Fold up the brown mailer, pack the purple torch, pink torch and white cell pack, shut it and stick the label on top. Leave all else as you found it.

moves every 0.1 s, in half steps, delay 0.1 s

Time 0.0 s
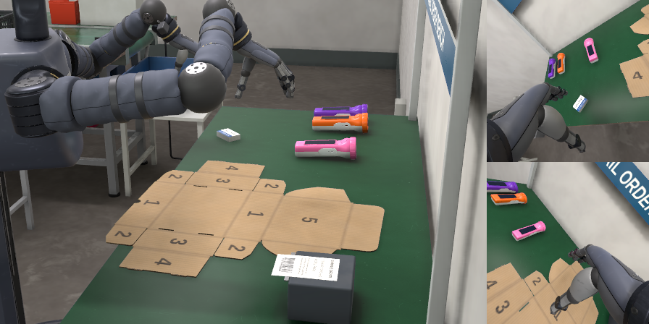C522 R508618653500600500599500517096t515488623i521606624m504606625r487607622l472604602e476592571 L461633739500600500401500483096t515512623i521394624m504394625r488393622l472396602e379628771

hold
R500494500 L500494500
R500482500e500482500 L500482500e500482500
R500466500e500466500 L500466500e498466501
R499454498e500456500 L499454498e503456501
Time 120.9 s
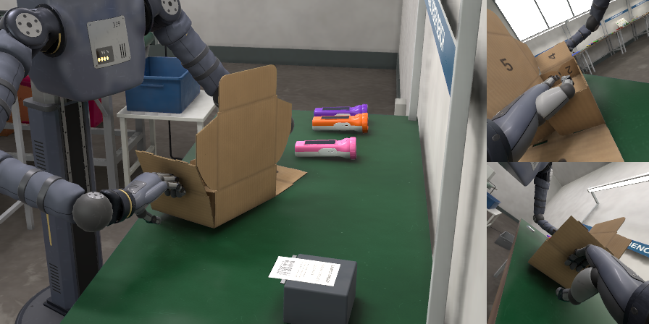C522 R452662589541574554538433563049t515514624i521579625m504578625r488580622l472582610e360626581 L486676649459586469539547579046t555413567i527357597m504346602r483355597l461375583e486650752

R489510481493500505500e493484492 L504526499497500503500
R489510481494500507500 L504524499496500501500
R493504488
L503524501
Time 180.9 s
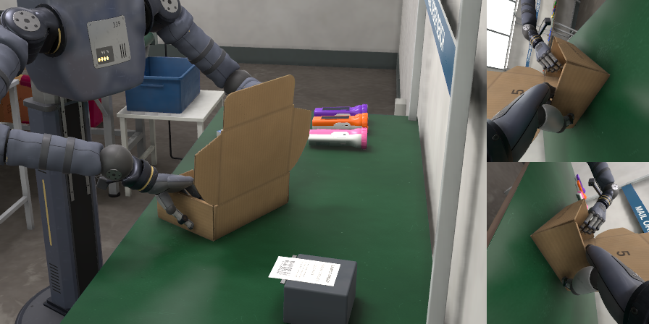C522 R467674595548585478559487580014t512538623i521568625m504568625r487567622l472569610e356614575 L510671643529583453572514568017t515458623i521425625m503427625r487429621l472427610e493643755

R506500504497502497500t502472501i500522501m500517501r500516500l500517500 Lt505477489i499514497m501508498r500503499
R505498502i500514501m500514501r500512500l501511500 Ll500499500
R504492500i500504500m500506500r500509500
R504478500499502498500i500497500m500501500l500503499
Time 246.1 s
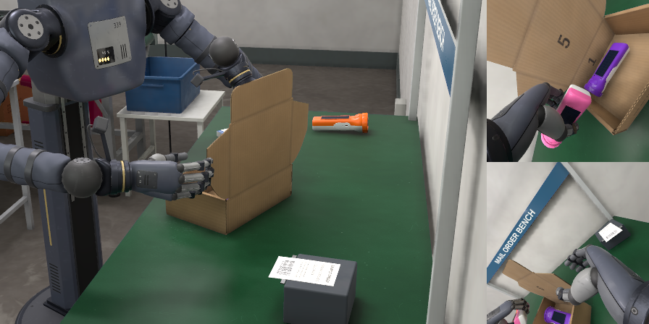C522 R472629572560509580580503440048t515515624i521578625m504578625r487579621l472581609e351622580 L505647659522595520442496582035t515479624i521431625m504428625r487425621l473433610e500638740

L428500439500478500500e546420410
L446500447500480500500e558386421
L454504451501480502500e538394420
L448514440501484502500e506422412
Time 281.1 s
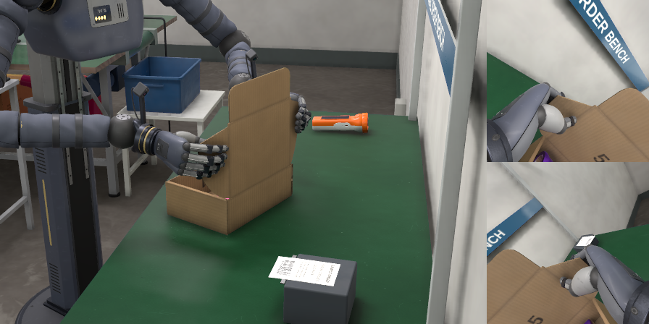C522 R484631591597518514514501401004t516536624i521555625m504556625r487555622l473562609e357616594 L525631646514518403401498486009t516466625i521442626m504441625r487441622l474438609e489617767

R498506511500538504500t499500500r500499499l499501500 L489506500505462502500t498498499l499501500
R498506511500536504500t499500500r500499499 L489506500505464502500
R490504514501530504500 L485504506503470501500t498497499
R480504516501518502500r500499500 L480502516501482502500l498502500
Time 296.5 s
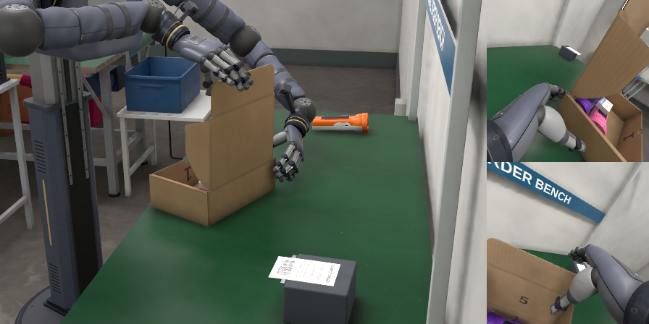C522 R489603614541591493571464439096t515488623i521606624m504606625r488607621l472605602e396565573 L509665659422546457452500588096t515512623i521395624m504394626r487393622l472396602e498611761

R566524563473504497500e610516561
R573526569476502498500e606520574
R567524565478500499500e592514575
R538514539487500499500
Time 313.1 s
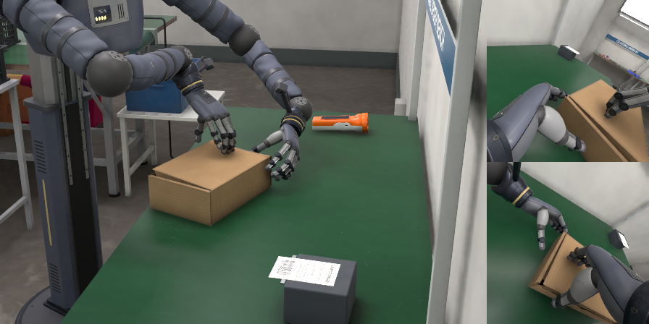C522 R478655665494600504581507442086t516497625i521597625m504599625r487597622l473597606e426594604 L507665661422547457452500588096t515512623i521406627m504394626r487393622l472396602e497610764

R497504499501500504500m501497500 Li500489497
Li500488496
Rm500497500 Li500494498
R500502500
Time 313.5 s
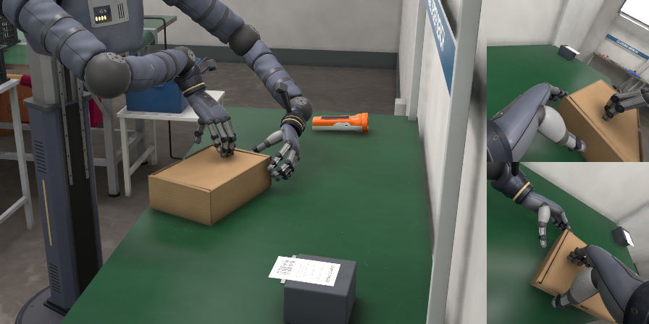C522 R477655665492599506581510443085t516497625i521597625m504596625r487597622l473597606e426594604 L507665661422547457452500588096t515512623i521396625m504394626r487393622l472396602e497610764

hold
hold
hold
hold
hold
hold
Rm500499501
hold
hold
hold
hold
hold
hold
Rm499500500
Rm500500499
hold
hold
Rm500500501
hold
hold
hold
hold
hold
hold
hold
hold
Rm500501500
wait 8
Rm500501501
hold
hold
hold
hold
hold
hold
Rm500501500
hold
Rm500502500
hold
hold
Rm499502500
hold
hold
hold
hold
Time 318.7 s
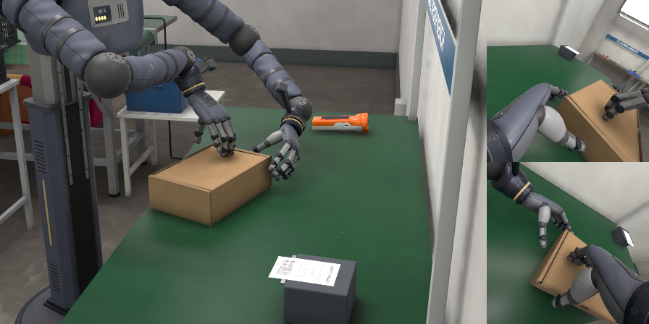C522 R477655665492599506581510443085t516497625i521597625m504597625r487597622l473597606e426594604 L507665661422547457452500588096t515512623i521395624m504394626r487393622l472396602e497610764

hold
Rm500501500
hold
hold
hold
Rm500502500
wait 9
Rm501501500
hold
hold
Rm500501500
hold
hold
hold
hold
hold
hold
hold
Rm500501501
hold
hold
hold
Rm499502500
hold
hold
hold
Rm500502500
hold
hold
hold
R499474498t499504500i500494500m500495500r500495500l500495502 L514480503t500488502i500506501m500506500r500506500l500503502
R500446496t499510500i500488500m500488500r500489500l500489503e509470490 L529456509t500482502i500512501m500512500r500512500l500508504
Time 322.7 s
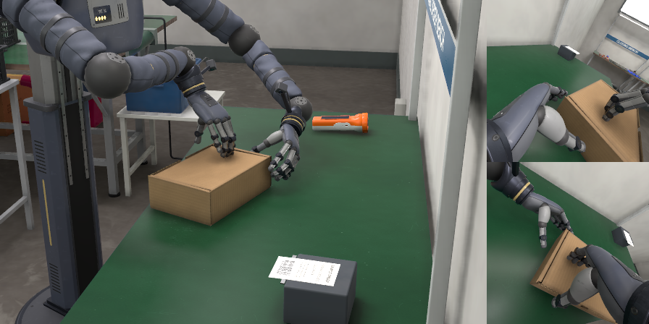C522 R477655665492600506581510443085t516497625i521597625m504597625r487597622l473597606e426594604 L507665661422547457452500588096t515512623i521395624m504394626r487393622l472396602e497610764

R503440484499498498500i500488500r500489500 L530428517t500483501i500511500r500512500
R505448466496498495500t500509499i500489500m500488500r500489500l500489501 L519410523t500488500i500507499m500511500r500512500l500508504
R506460440492498490500t500509499i500488500m500488500r500488500l500487500 L512408526500502496500t500489500i500508499m500511500r500512500l500501501
R506470419489496487500t500509500i500488500m500488500r500488500l500488500 L506416523501504491500i500511500m500512500r500512500l500505502e516444539
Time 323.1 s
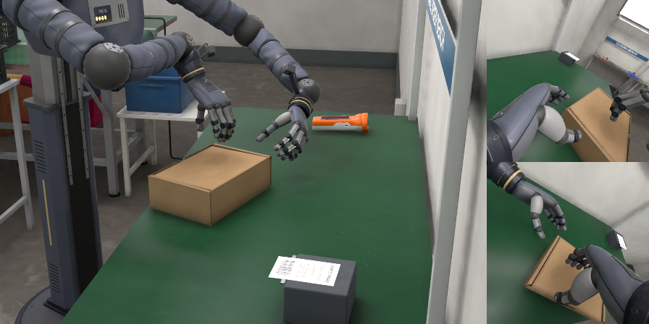C522 R478644661493600504582508443061t515507625i521584625m504584625r488585622l473585609e426588600 L513651664423547457452500588071t515493624i521408626m504406626r487407622l472404606e501603770

R508476407486496486500t500511500i500489500m500489500r500489500l500495500 L500432517501510485500t500497500i500501500m500503500r500503500l500508502e514450527
R509478403486496484500t500510500i500494500m500495500r500494500l500496500 L493446511501514480500t500490499i500502500m500500499r500502500l500510502e511462517
R509480405486496484500t500502500r500497500l500498500 L488460507501518474500t500499500i500504500m500504500r500503500l500502500e509470512
R509478405487494483500t501511498i500493498m500495499 L483468506500520470500i500504500l499499499e510472509
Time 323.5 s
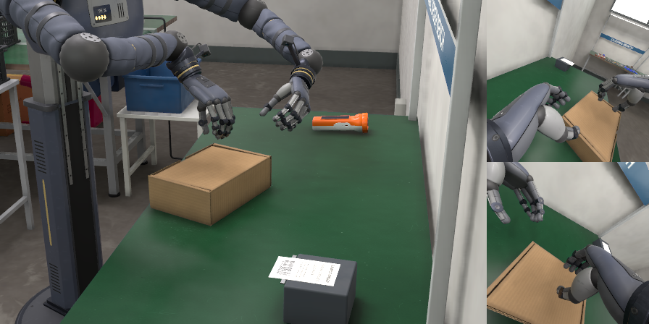C522 R481637639506600493584491446034t515521624i521570626m504571626r488571622l473573609e414579585 L513635669427558464459505591053t515483624i521415626m504415625r487417622l473417611e504590777

R511478402488494485500t500501500i500499500m500499500 L481470507502520470500i500504500l499497498e507474508
R509480403486496486500t501510498i500496499m500497499 L479470508502520470500t500494499i500503499m500501499l499501498e505476509
R509480405486496484500t500499501i500503501m500502500 L481470507501522468500t500501500i500502500m500501500l499501499e507476506
R509480405487496483500m500501500 L481474505501522468500e507476506
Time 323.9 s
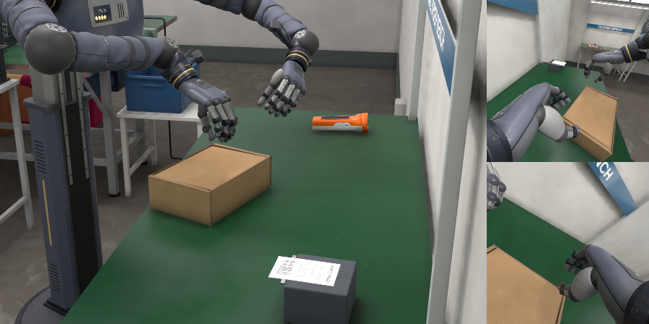C522 R483633619516598485584478450027t515525624i521567625m504568625r488570622l473572609e404574578 L509629670436572474474512596048t515484624i521420625m504420625r487420622l473417611e505586779

R511478402487496483500 L481472505502520470500l500499499
R509480403486496484500e444484480 L479472508502520470500
R509480405486496484500i500501500e447484483 L479472508501520468500
R509478405487496483500e448490487 L479472508501520468500
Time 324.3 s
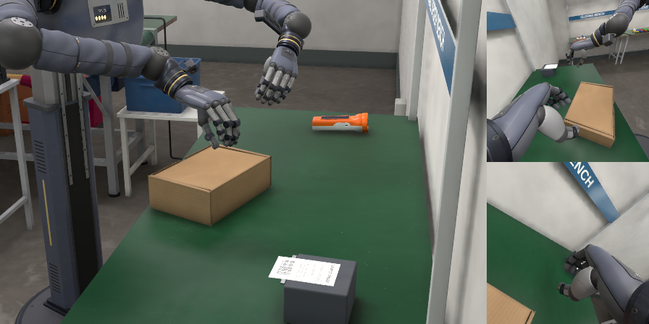C522 R486628598528593476582463456029t515524625i521569626m504569625r488570622l473572609e390570572 L506624672452586484493515599049t515485624i521421626m504420626r487420622l473418609e506581780

R509480405487496483500e452494490 L479472508502520470500
R509480403486496484500 L479472506502522470500
R509480403486496484500 L479472506502522470500
R509482405487496483500 L477474508502520470500
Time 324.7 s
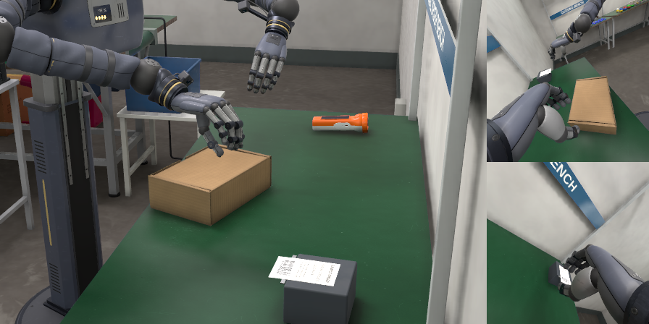C522 R488623576540586468578450463030t515524625i521569626m504569625r488570622l473572609e379568570 L502618674473596490512513598050t515485624i521421626m504420626r487420622l473418609e507577780

R511480404487494483500 L478474510501520468500
R511480404487494483500e478506499 L479474508501520468500
R509480403486496484500 L479474508502520470500
R511478402486496484500 L479476508502520471500
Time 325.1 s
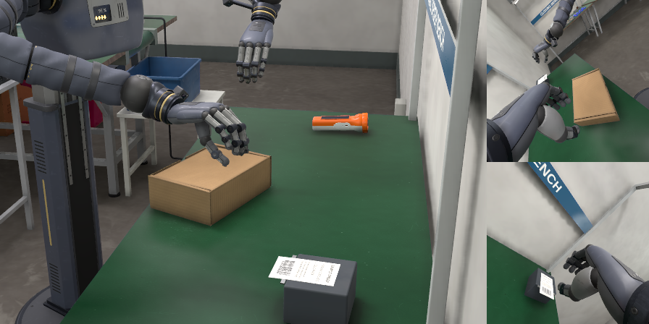C522 R491618552553575461572436473030t515524625i521569626m504569625r488570622l473572609e373571570 L498612676499600494532506595050t515485624i521421626m504420626r487420622l473418609e508573780

R511480404487496483500 L487486505502512482500
R510482411488496485500
R506492447492498490500
R502498482
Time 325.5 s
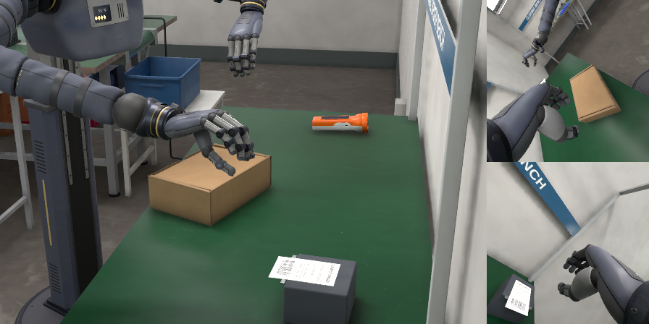C522 R494614531561566456565426481030t515524625i521569626m504569625r488570622l473572609e373578571 L496609677509599494539502592050t515485624i521421626m504420626r487420622l473418609e509572779

hold
hold
R499498503
hold
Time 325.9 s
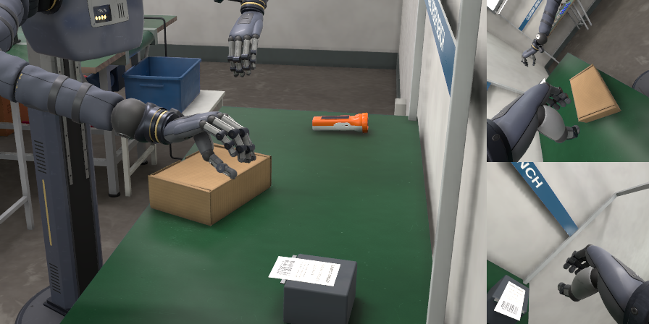C522 R494614531562564456564426482030t515524625i521569626m504569625r488570622l473572609e373578571 L496609677509599494539502592050t515485624i521421626m504420626r487420622l473418609e509572779

L499500498
L499498498
hold
hold
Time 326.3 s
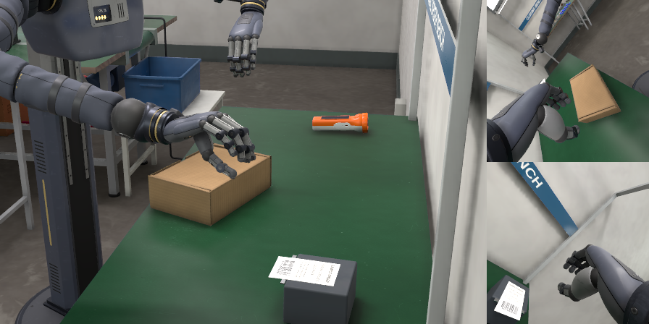C522 R494614531562564455564426482030t515524625i521569626m504569625r488570622l473572609e373578571 L496609677509599494539502592050t515485624i521421626m504420626r487420622l473418609e509573779

hold
R500504500 L500504500
R500512500e503504497 L500514500e500514500
R501526502e503518497 L500526500e500528500
R500540500e502536499 L500538500e500538500
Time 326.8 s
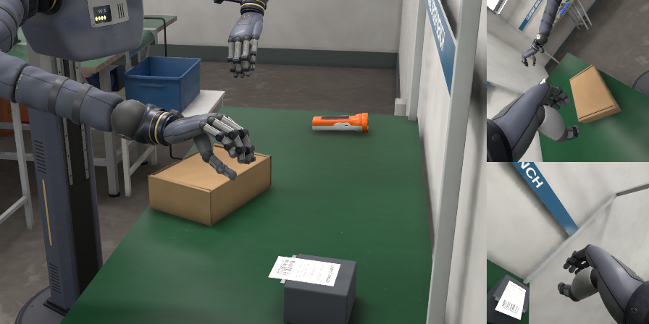C522 R494615531562564455564426482030t515524625i521569626m504569625r488570622l473572609e373579571 L496611677509599494539502592050t515485624i521421626m504420626r487420622l473418609e509574779

R500550500e501548502 L500548500e499542503
R500548500e501548502 L500550500e499544503
R500540500e500542500 L500542500e500540500
R500540500e500540500 L500540500e500540500
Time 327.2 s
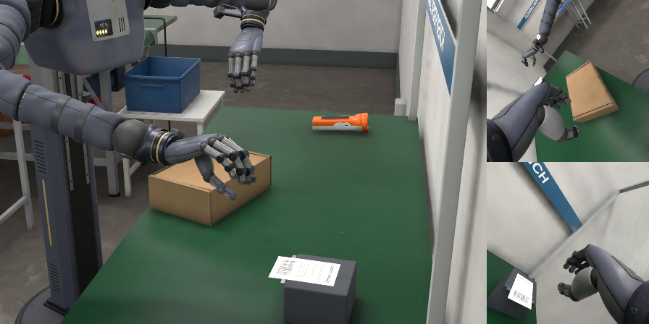C522 R494626531562564456564426482030t515524625i521569626m504569625r488570622l473572609e373590571 L496622677509599494539502592050t515485624i521421626m504420626r487420622l473418609e509585779

R500542500e500540500 L498540501e500540500
R500540500e500540500 L500540500e500540500
R500540500e500540500 L500540500e500540500
R500540500e500540500 L500540500e500540500
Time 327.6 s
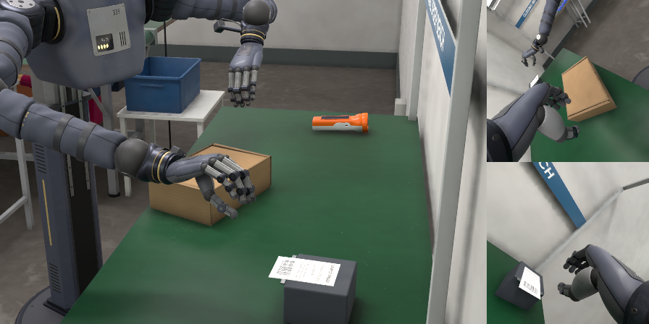C522 R494635531562564455564425482030t515524625i521569626m504569625r488570622l473572609e374599571 L496631677509599494539502592050t515485624i521421626m504420626r487420622l473418609e509594779

R500540500e500540500 L498540501e500540500
R500538500e500540500 L500538500e500540500
R500534500e497536499 L500534500e500538500
R500522500e497526497 L500522500e502534499
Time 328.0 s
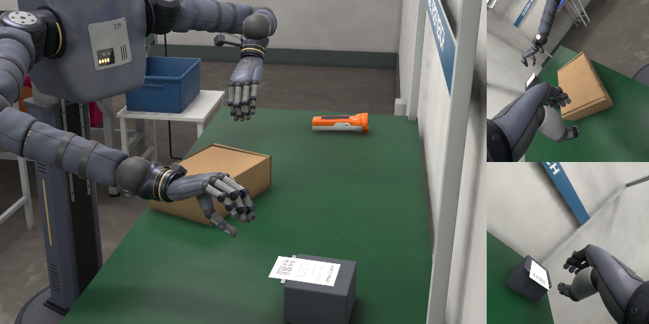C522 R494644531562564456564426482030t515524625i521569626m504569625r488570622l473572609e374608571 L496640677509599494539502592050t515485624i521421626m504420626r487420622l473418609e509603779

Re499514498
hold
R498498501
hold
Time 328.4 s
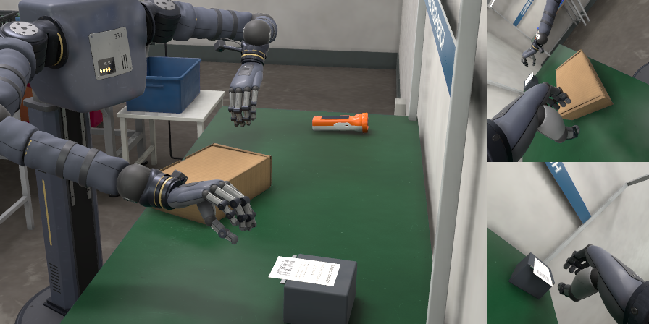C522 R494646531562564455564425482030t515524625i521569626m504569625r488570622l473572609e373610571 L496641677509599494539502592050t515485624i521421626m504420626r487420622l473418609e509605779

R500502500 L500502500
R502508499499500498500
R511530496495502487500
R521554492493502475500e532578529
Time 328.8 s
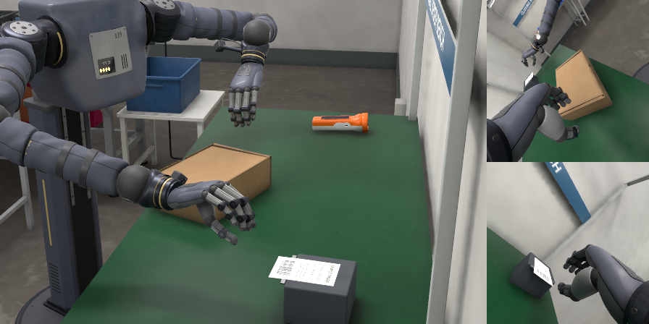C522 R494646531563564455564425482030t515524625i521569626m504569625r488570622l473572609e373611571 L496641677509599494539502592050t515485624i521421626m504420626r487420622l473418609e509605779

R523566492492502473500e546572532
R525556493493502475500
R528534494496500482500
R530516493497500492500
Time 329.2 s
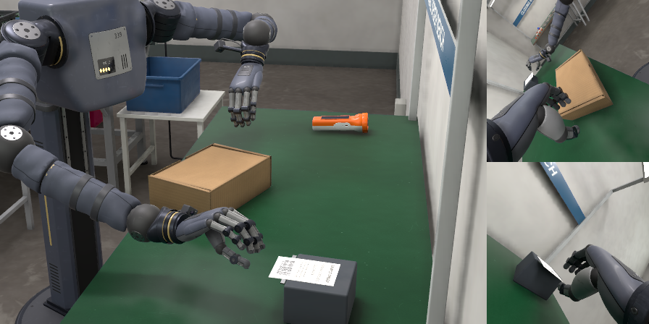C522 R499658529572549451549414486030t515524625i521569626m504569625r488570622l473572609e383625577 L496641677509599495539502592050t515485624i521421626m504420626r487420622l473418609e509605779

R531504491
R533504490500500500500
R533502490
R529500491
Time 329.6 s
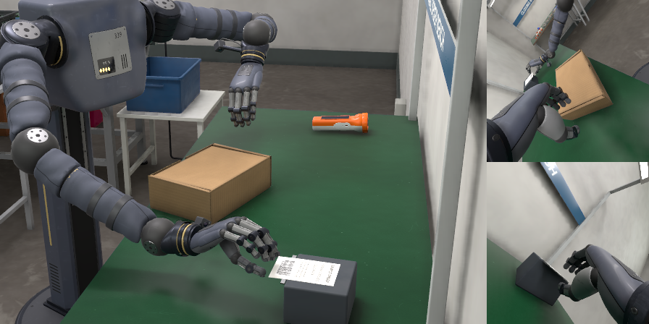C522 R506660527574546451546412487030t515524625i521569626m504569625r488570622l473572609e393627581 L496641677509599494539502592050t515485624i521421626m504420626r487420622l473418609e509605779

R516500496
R504500499
hold
R500500500
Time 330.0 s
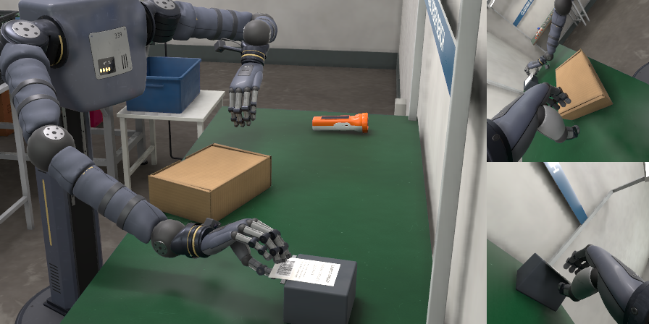C522 R510660526574546451546412487030t515524625i521569626m504569625r488570622l473572609e399626583 L496641677509599494539502592050t515485624i521421626m504420626r487420622l473418609e509605779

Rt500506500i500495500m500496500r500494500l500495500
R500504500
R500506500t500506500i500494500m500495500r500494500l500495500
R500506500t500505500i500494500m500495500r500494500l500495500
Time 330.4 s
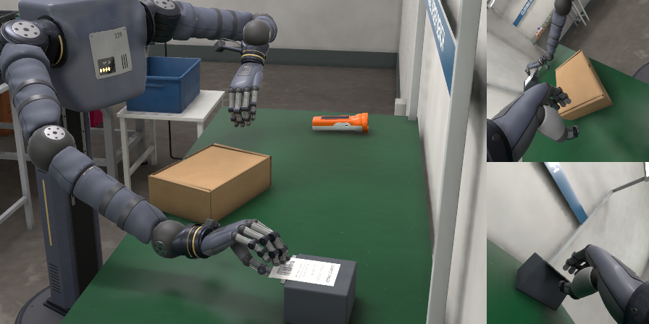C522 R510661526574546451546412487021t515529625i521565626m504566625r488565622l473568609e399626583 L496641677509599494539502592050t515485624i521421626m504420626r487420622l473418609e509605779

Rt500505500i500494500m500495500r500494500l500495500
Rt500505500i500494500m500495500r500494500l500495500
Rt500505500i500494500m500495500r500494500l500495500
Rt500505500i500494500m500495500r500494500l500495500
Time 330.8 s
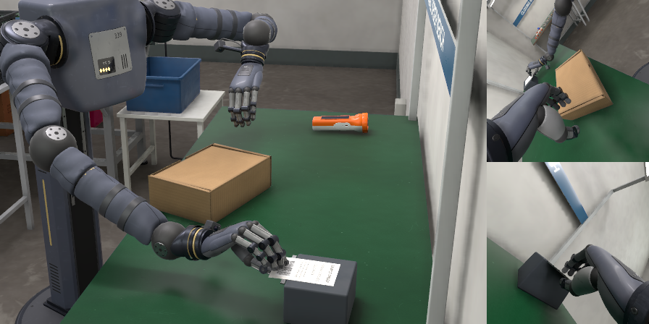C522 R510661526574546451546412487008t515535625i521558626m504560625r488558622l472562609e400627584 L496641677509599494539502592050t515485624i521421626m504420626r487420622l473418609e509605779

Rt500505500i500496500m500495500r500494500l500495500
Rt500505500i500499499m500495500l500495500
Rt500505499m500495500l500495500
Rt500506498i500493498m500500499r500497499l500494500
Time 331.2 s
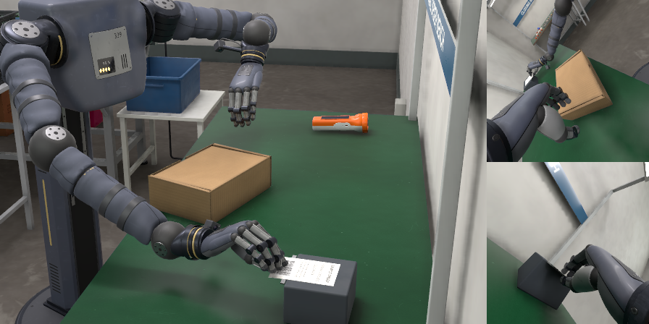C522 R510661526574546451546412487001t516539625i521557626m504554626r487551622l472555609e400627584 L496641677509599494539502592050t515485624i521421626m504420626r487420622l473418609e509605779

Rt501512495i499489497m500498498
Rt501518493i499487496m501496497
R500502500i499487495r501498499
Rr501497499
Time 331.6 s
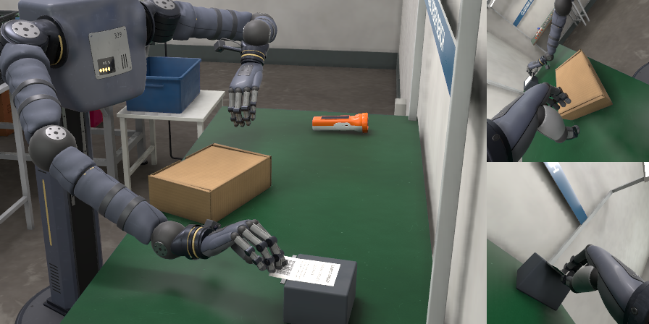C522 R510661526574545451545412487000t516542624i522555626m504554625r487550622l472550609e400627584 L496641677509599494539502592050t515485624i521421626m504420626r487420622l473418609e509605779

Rm500496498
R500500500t501515494
R498484501502500506500
R494464502503500509500
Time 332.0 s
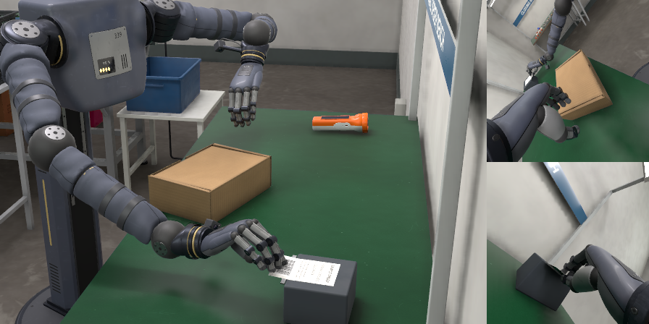C522 R510660526574546451546412487000t516542624i522554626m504553624r488550622l472550609e400627584 L496641677509599494539502592050t515485624i521421626m504420626r487420622l473418609e509605779

R494448502504500511500
R494440502504500511500
R500434500502498512500t501511496i498491497m500497499
R504430500502498512500e481460477
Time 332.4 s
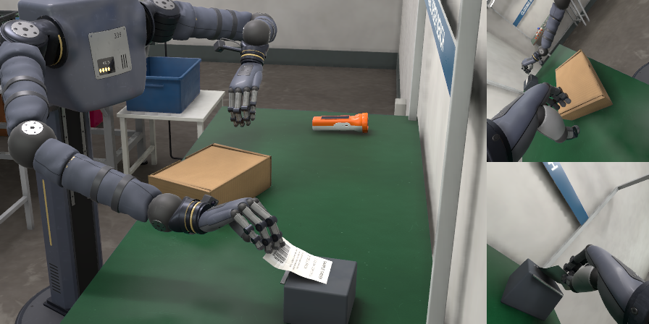C522 R509649526570554452553417484000t515543624i522553626m504554625r488547621l472550609e392622578 L496641677509599494539502592050t515485624i521421626m504420626r487420622l473418609e509605779

R506428504504498511500t502511496m500496498e485444476
R500434511504496511500
R493446526502492510500
R488460543501486508500
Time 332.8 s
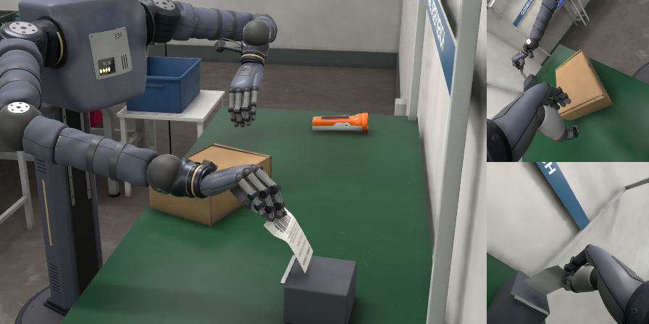C522 R510634528566560455560422484000t515543624i521553626m504554625r488547621l472550609e388611573 L496641677509599494539502592050t515485624i521421626m504420626r487420622l473418609e509605779

R482476562500480506500
R476486579501474504500
R471494590501470502500
R470496597499468503500t503514495i499490496
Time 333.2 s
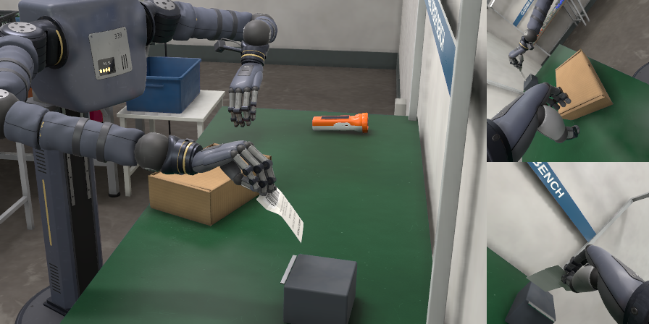C522 R505630543570563467565425494000t515543624i521553626m504554625r488547621l472550609e379604570 L496641677509599494539502592050t515485624i521421626m504420626r487420622l473418609e509605779

R470500598499468503500
R470500598501468502500i500489496m500495498
R470500598501466502500
R472498598501466502500
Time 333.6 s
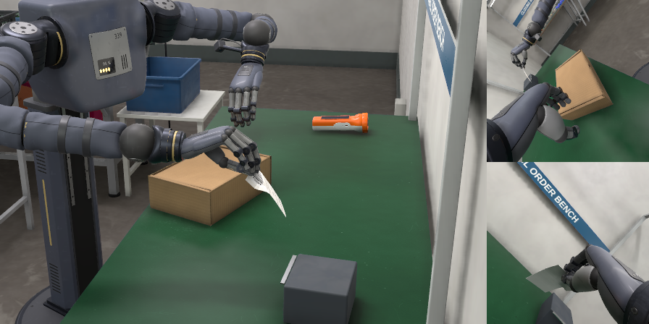C522 R498630569575564486566426513000t515543624i522553626m504554625r488547621l472550609e367607570 L496641677509599494539502592050t515485624i521421626m504420626r487420622l473418609e509605779

R472498598499468503500
R473500600499468503500
R472500598501468502500e480532510
R472498598501466502500e489534510
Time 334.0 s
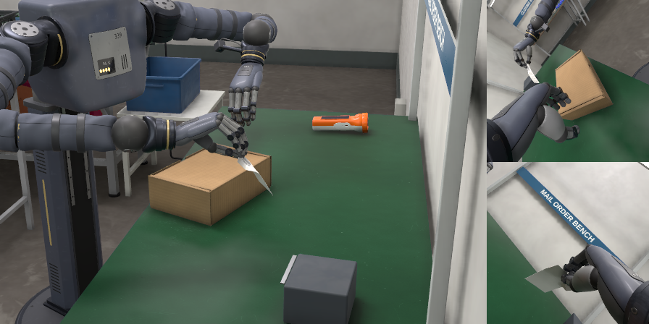C522 R493630588575566502563427527000t516542624i522553626m503554625r488547621l472550609e363609571 L496641677509599494539502592050t515485624i521421626m504420626r487420622l473418609e509605779

R472500598501466502500
R473498600501468502500
R473500600499468503500
R472498598499468503500
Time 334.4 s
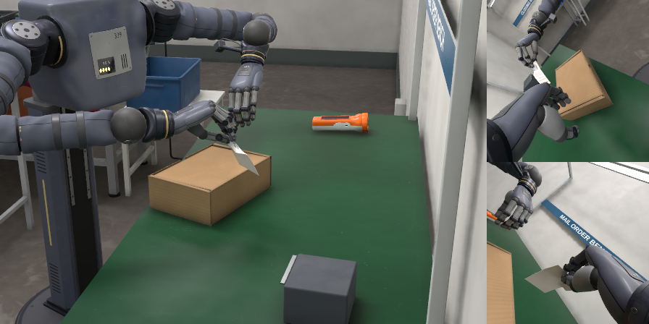C522 R486629611572567520555428542000t516543624i522553626m503554625r488547621l472550609e362615572 L496641677509599494539502592050t515485624i521421626m504420626r487420622l473418609e509605779

R472500598501468502500
R473500600501468502500
R473500600499466503500
R477498587499470503500
